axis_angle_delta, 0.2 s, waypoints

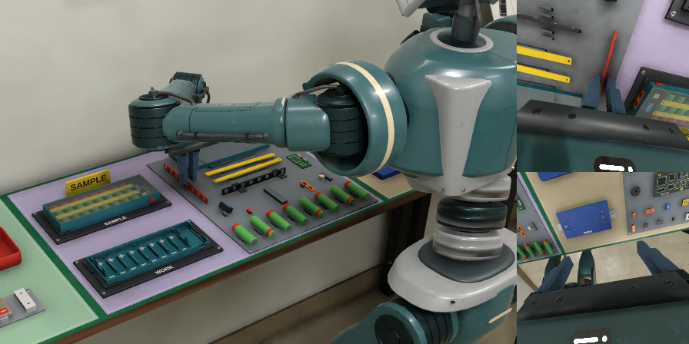R 312 -314 241, 0 0 -100, 0 -100 0, 110. L 498 225 30, -1 0 -100, 0 100 0, 13. Base. Camera -739 1025 934, 67 -54 -52, -60 -80 5

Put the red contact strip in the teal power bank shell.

right position: 0.0 0.0 0.0
left position: 0.0 0.0 -0.8; rotation: 0.47 -0.88 -0.06 0.1
base: 0.0 0.0 0.0
